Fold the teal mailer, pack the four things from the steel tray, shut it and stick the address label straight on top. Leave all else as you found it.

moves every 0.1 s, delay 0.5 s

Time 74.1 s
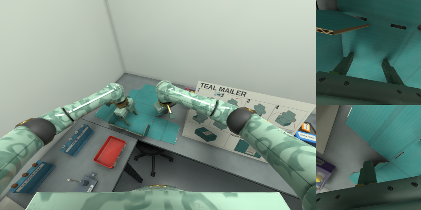C550 R507631350507597521415517451000e564578303 L459641342523597490539500592072e401580292 E500550

R485513506
R487515505
R490516504
R493515503
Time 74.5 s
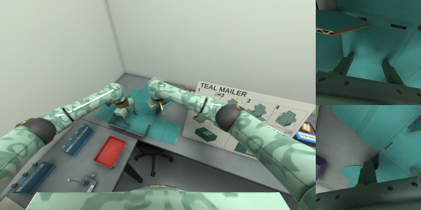C550 R497631354507597521415517451000e554576304 L459641342524597490539500592072e401580292 E500550

R496511503
R497504502
R500486502500502501500
R502470503499504502510
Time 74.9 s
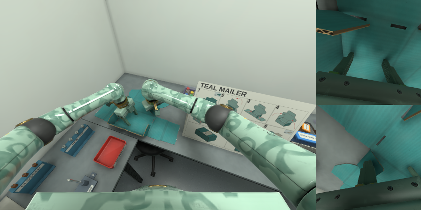C550 R491637356507597521415517451000e546577303 L459641342524597490539500592072e401580292 E500550

R504473503497509503509
R504485502495514504505
R504493501495517504500
R503493501495517504506
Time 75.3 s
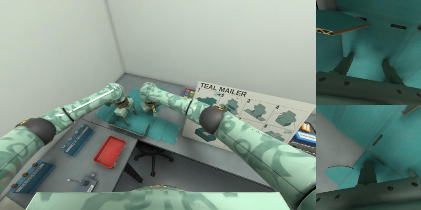C550 R490639357507597521415517451000e544577303 L459641342524597490539500592072e401580292 E500550

R504494502495517504500
R505495502495517504506
R506496502495517503500
R506497503494517503503
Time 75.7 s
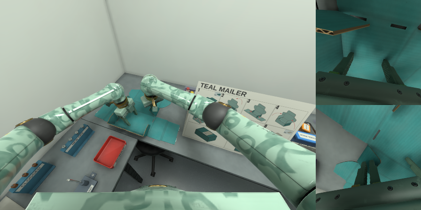C550 R492630357505599515406510467013e546574304 L459641342524597490539500592072e401580292 E500550

R506497503494517503500
R506497503494517502500
R506498503494517501500
R506498503494517501500
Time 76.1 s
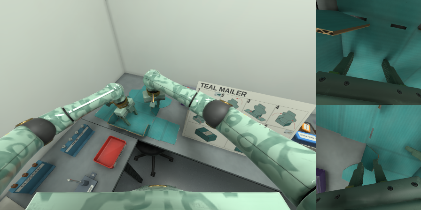C550 R494627358502600508400503490025e546572305 L459641342524597490539500592072e401580292 E500550

R506499502494517501500
R507499502495516501500
R504499502497510500500
hold
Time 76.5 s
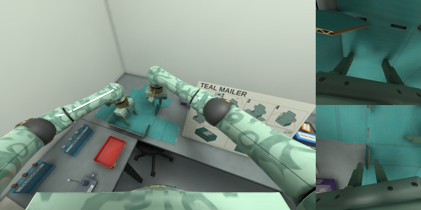C550 R496626359499600499401499515028e545570306 L459641342524597490539500592072e401580292 E500550

hold
hold
R500510501500499500497
R500519501500499500496
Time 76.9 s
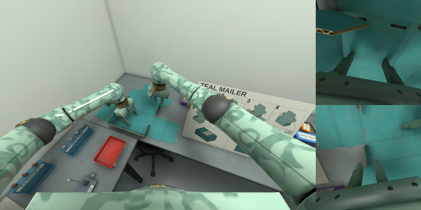C550 R498626359497600493406500535028e544568307 L459641342524597490539500592072e401580292 E500550

R500524501500500500497
R500521501
R501514501500500500500
hold
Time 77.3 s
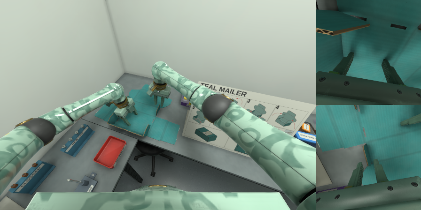C550 R499627360497600492407500536025e544569306 L459641342524597490539500592072e401580292 E500550

hold
R500500500500500500496
hold
R500500501500500500496
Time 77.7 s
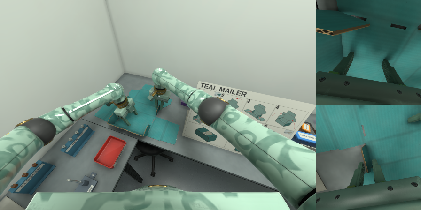C550 R499635360497600492407500536022e541570305 L459641342524597490539500592072e401580292 E500550

R499500501
R499500501500500500496
hold
R500500501500500500497
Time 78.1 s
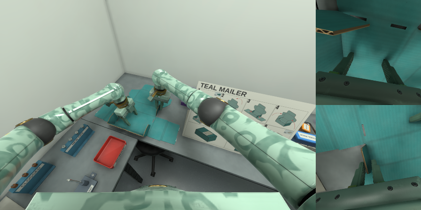C550 R499635360497600492407500536018e541570305 L459641342524597490539500592072e401580292 E500550

hold
R501501500500500500497
hold
R502500500500500499500
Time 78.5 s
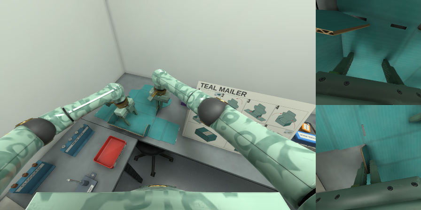C550 R499635360497600492407500536004e541570305 L459640342524597490539500592072e401580292 E500550

R501498500506500497500
R500495498513500494500e524512499
R500494496517500493506e526512499
R499494495518500493500e521510499
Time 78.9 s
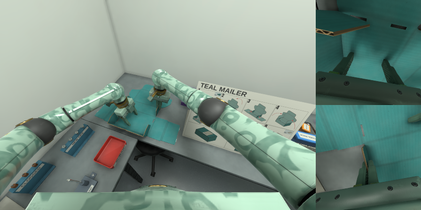C550 R498635360496600493406499535002e541571305 L459641342524597490539500592072e401580292 E500550

R498495494517500493500e515509497
R497495493514500494500
R496495489508500496500
R493495485
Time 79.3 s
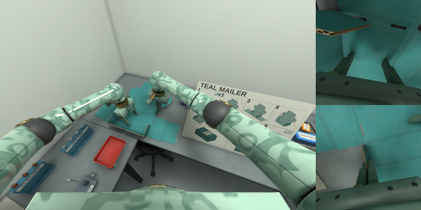C550 R498633359502600508407499535002e549574305 L459641342524597490539500592072e401580292 E500550

R491496481
R490498479
R489501478
R489505478
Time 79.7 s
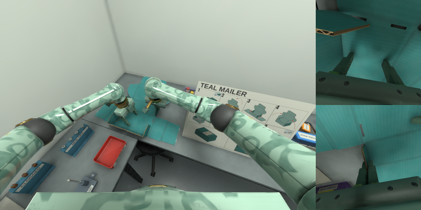C550 R497630355511595529407500536003e553577303 L459640342524597490541500591072e401580292 E500550

R490509479
R490512479
R491514481
R491516483
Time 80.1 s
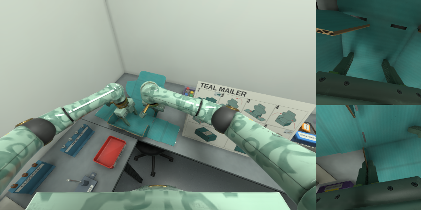C550 R494629348512595530407500536003e554579303 L459640342524597490541500591072e401580292 E500550

R494512489
R496508494
hold
hold
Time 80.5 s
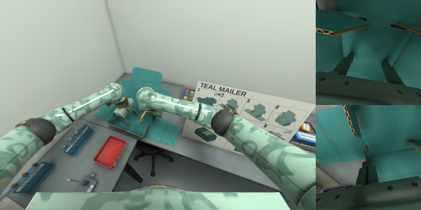C550 R491632341511595529407500536003e553581301 L459640342524597490541500591072e401580292 E500550

hold
R498506498499500500500
R497508496500500500500
R497511494
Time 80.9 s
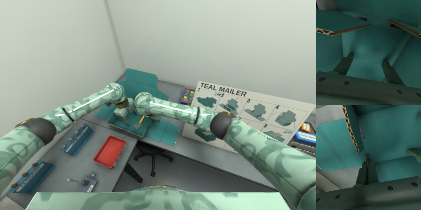C550 R491634339511595529407500536003e553583300 L459640342524597490541500591072e401580292 E500550

R497511494
R498509496
hold
hold
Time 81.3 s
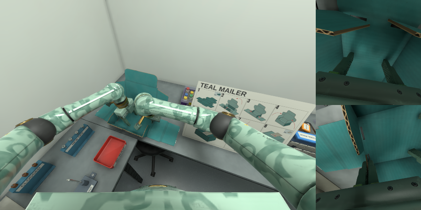C550 R490635338512595530407500536003e552583300 L459640342524597490541500591072e401580292 E500550

hold
R499504500501500499490
R499505500503500499500 L499508500500498500494
R499504500503500499500 L497496500500495500500
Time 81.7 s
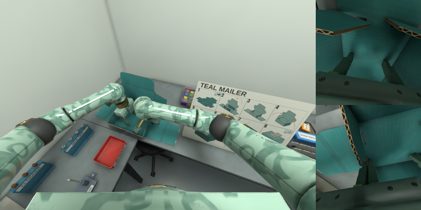C550 R490636337512595530407500536003e552584299 L459640342524597490541500591072e401580292 E500550

L496484501501492501492
L495479502502488501500
L496484501502485501494
L495489501502483501500
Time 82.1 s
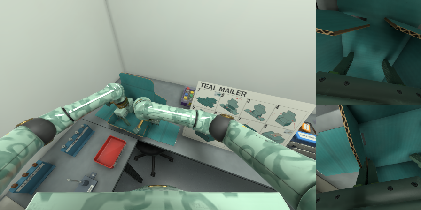C550 R490637337513593534407500536002e552585299 L459640342524597490540500592067e401580292 E500550

L494491502502483501494
L494491502502483500500
L493492502502483500495
L493492501502483500500
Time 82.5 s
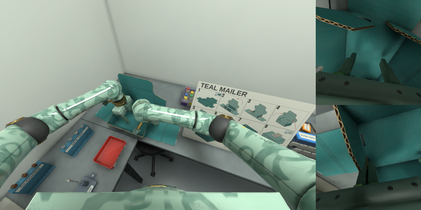C550 R490637336513593534407500536002e552585298 L458634342523597495526499597055e397577290 E500550

L493492501503483500494
L493492501503483499500
L492493501502483498495
L491493502502484498500
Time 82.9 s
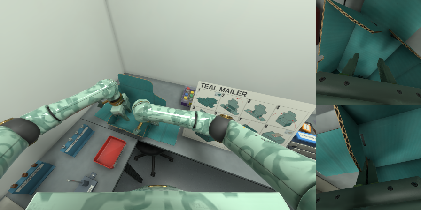C550 R490637336513593534407500536002e552585298 L455630343523597505498496600044e392575288 E500550

L491493502502484498494
L492493501502483498500
L492493501503483497497
L491493501503484497500
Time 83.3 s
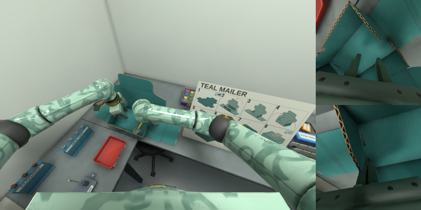C550 R490637336513593534407500536002e552585298 L451627343522597514473492596033e388574285 E500550

L491493501502484496500
L491494502502484496500
L491494502503484496500
L491494501503484496500
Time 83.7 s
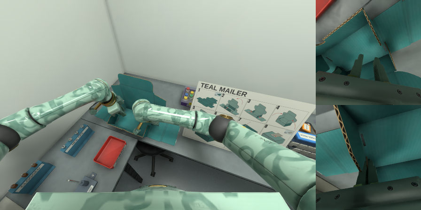C550 R490637336513593534407500536002e552585298 L448624344521595521453491588024e384572282 E500550

L491495501503484495500
L490497501503484494500
L489499501503484494500
L491503501503484494500
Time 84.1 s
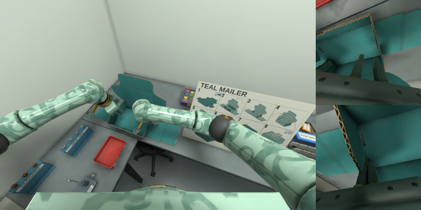C550 R490637336513593534407500536002e552585298 L444621344520593531431491572024e380571279 E500550

L493507502503485494500
L494516501502487495500
L495524500501490496500
L498531500501495498500
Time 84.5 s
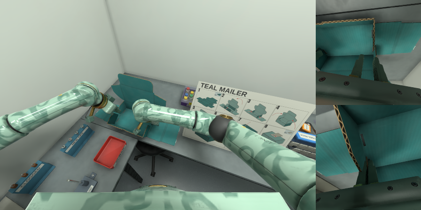C550 R490637336513593534407500536002e552585298 L440620345519590539416495554024e377571274 E500550

L499532500
L500522499
hold
hold
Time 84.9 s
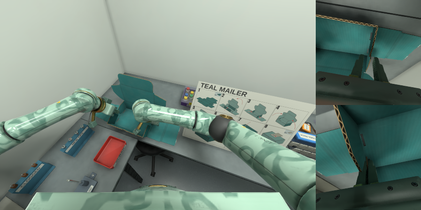C550 R490637336513593534407500536002e552585298 L438626345518588544408499539024e376574270 E500550

hold
hold
L500506500500499500500
L500511499
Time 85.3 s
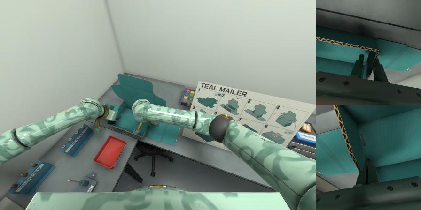C550 R490637336513593534407500536002e552585298 L437635345518588545408500538024e378578269 E500550

L500513498
L500510500
L502505504
L504502507
L505501510
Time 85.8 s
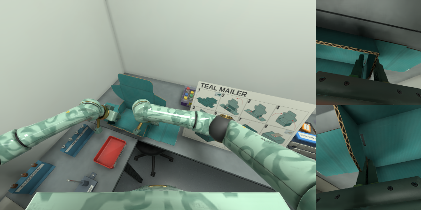C550 R490637336513593534407500536002e552585298 L437638345518588545407500537024e378579268 E500550

L504502510
L504503510
L504503509
L504504510
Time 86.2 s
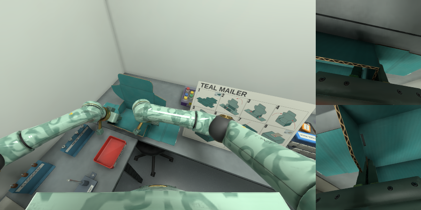C550 R490637337513593534407500536002e552585298 L438640346518588545407500537024e380580269 E500550

L504504509501499499500
L503504506
L502503502501500500476
L501503501501500500500
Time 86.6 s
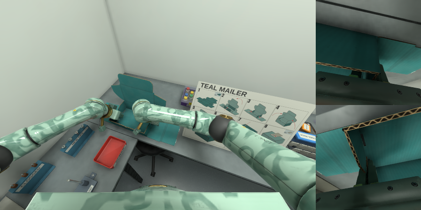C550 R490637336513593534407500536002e552585298 L439640351518588544407500537024e382581272 E500550

hold
hold
hold
hold
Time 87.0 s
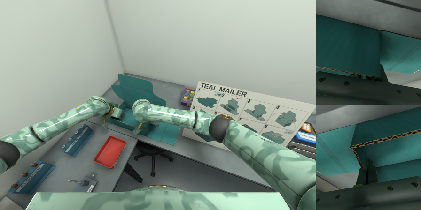C550 R490637337513593534407500536002e552585298 L440640353518588545407500537007e384582274 E500550

R500503499499500501524
hold
R500502500
hold
R500487500
R501466500
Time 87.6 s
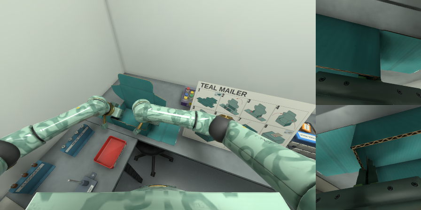C550 R490637336513593534407500536009e552585298 L440640353518588545407500537003e384581274 E500550

R509456496499500499500e510482513
R522461488499501498500
R536478481499503498493
R545498477499504498500
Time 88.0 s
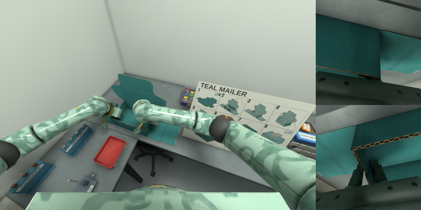C550 R490636336513593534407500536026e553585298 L440640353518588545407500537003e384581274 E500550

R549512474498504498488
R549516473498504497500
R547519474498504497494e542509482
R544524475498503497500
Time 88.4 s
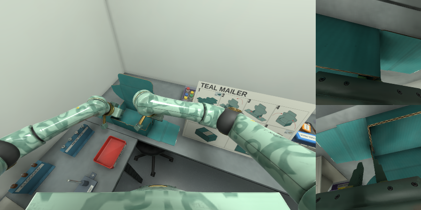C550 R500621330514593533408501538019e561578302 L440640353518588545407500537003e384581274 E500550

R536530480498503498500
R521533488
R509530495
R503521499500500499500
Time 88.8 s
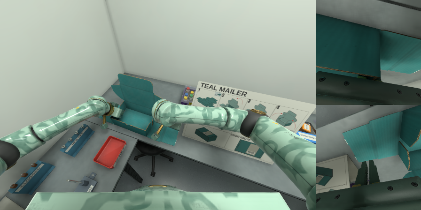C550 R517627321518593531409504542000e579581298 L440640353518588545407500537003e384581274 E500550

R500511500
R500504500
hold
R500505500
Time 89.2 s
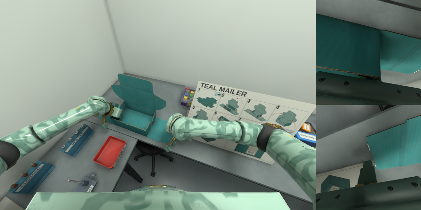C550 R527639315520594528411506545000e588587289 L440640353518588545407500537003e384581274 E500550

hold
R497504501
R492503503
R489502504
R490501504
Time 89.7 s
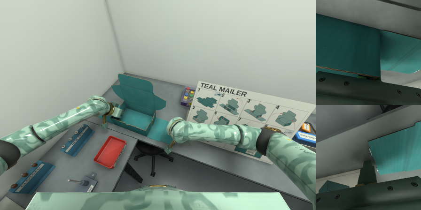C550 R528641315521593529411506545000e588588288 L440640353518588545407500537003e384582274 E500550

R493497503
R495492503
R495486503502500505500
R494481502504500511500
R491479503506500515500
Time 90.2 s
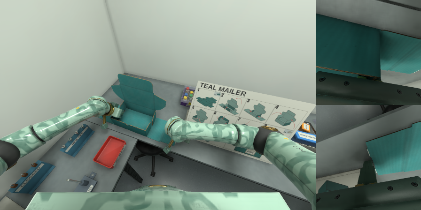C550 R525641316522593528411507544000e585588290 L440640353518588545407500537003e383582274 E500550

R487479505507500518500
R482481507508500519500
R477484509508500519500
R474491510507500519500
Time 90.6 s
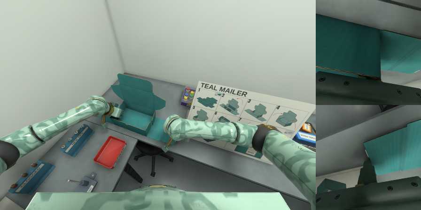C550 R525638316518594530411503545000e587587289 L440640353518588545407500537003e383581274 E500550

R474498510507500519500
R480512508506500515500
R489531505504500508500
R492528503500500499500
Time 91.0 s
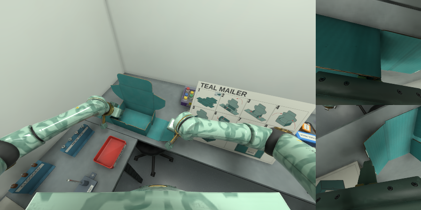C550 R520630319496592539413477544000e593587286 L439640353518588545407500537003e383581274 E500550

R490501503496500490500
R485475506494500484500e461492533
R480466508493499482500
R476468512492499482516
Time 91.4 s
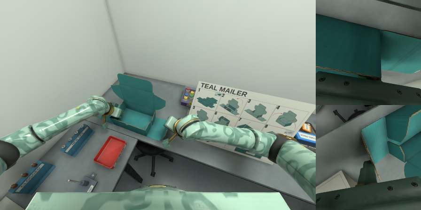C550 R510634322475585547421455541000e594591280 L440640353518588545407500537003e383581274 E500550

R475471516492500482500
R477477519494499483527
R480483519498498483500e455469525
R484491519501498487524e465476516
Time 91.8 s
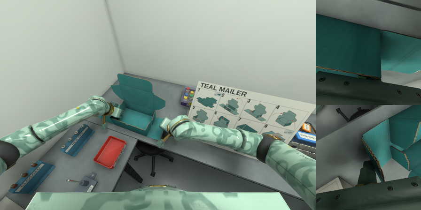C550 R507631324489590542415470543000e580590290 L440640353518588545407500537003e383581274 E500550

R486499519504498493500
R486506516506497497504
R484512512507497499500
R485517507507497500492
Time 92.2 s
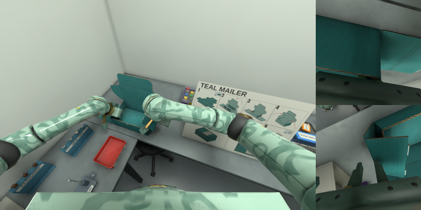C550 R497620330512594532410496544040e559579302 L440640353517588545406500535003e384582274 E500550

R489520504506497500500
R494517502505497500500
hold
hold
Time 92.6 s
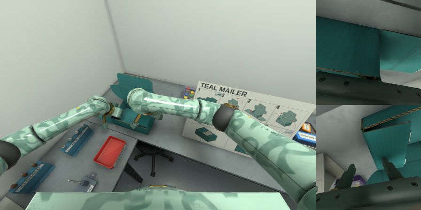C550 R491620337520590539409503541068e550578303 L440640353517588545407500536003e384582274 E500550

R500500500
hold
hold
hold
